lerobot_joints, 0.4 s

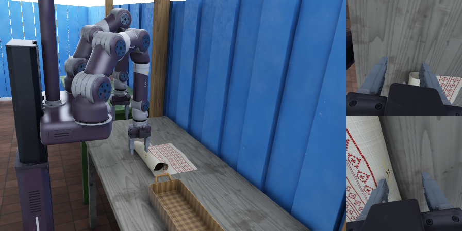R joints -38 33 39 106 6 1 121, 290 -8 73, 1 1 -100, -100 -2 -1, 63. L joints 18 27 20 139 0 -6 72, 266 256 146, 0 0 -100, 100 1 0, 60. Torso joints 775. Base. Camera -75 -1128 653, 40 86 -32, 91 -40 7
{"right_j1.pos": -38.0, "right_j2.pos": 33.4, "right_j3.pos": 38.9, "right_j4.pos": 106.4, "right_j5.pos": 6.0, "right_j6.pos": 0.8, "right_j7.pos": 121.1, "right_grip.pos": 67, "left_j1.pos": 17.9, "left_j2.pos": 26.8, "left_j3.pos": 20.3, "left_j4.pos": 139.1, "left_j5.pos": 0.1, "left_j6.pos": -6.1, "left_j7.pos": 72.3, "left_grip.pos": 64, "t1.pos": 775.3, "forward.pos": 0.0, "left.pos": 0.0, "turn_left.pos": 0.0}

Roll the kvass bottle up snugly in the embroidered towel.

{"right_j1.pos": -30.9, "right_j2.pos": 40.6, "right_j3.pos": 30.1, "right_j4.pos": 98.9, "right_j5.pos": -0.3, "right_j6.pos": 9.9, "right_j7.pos": 120.2, "right_grip.pos": 67, "left_j1.pos": 18.0, "left_j2.pos": 26.7, "left_j3.pos": 20.3, "left_j4.pos": 139.0, "left_j5.pos": 0.0, "left_j6.pos": -5.9, "left_j7.pos": 72.3, "left_grip.pos": 64, "t1.pos": 774.8, "forward.pos": 0.0, "left.pos": 0.0, "turn_left.pos": 0.0}
